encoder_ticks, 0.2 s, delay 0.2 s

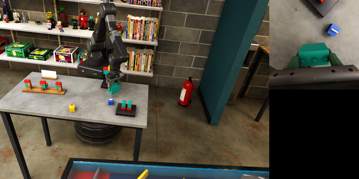R joints -50 44 82 0 55 -11, 451 359 83, 0 0 -100, 87 -49 0, 72. Torso joints 490. Base. Camera 1576 818 852, -81 -22 -54, -31 95 8
1483,2545,2976,2048,2672,1920,72,490,0,0,2048

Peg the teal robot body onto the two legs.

1483,2605,2753,2046,2832,2201,62,490,0,0,2048
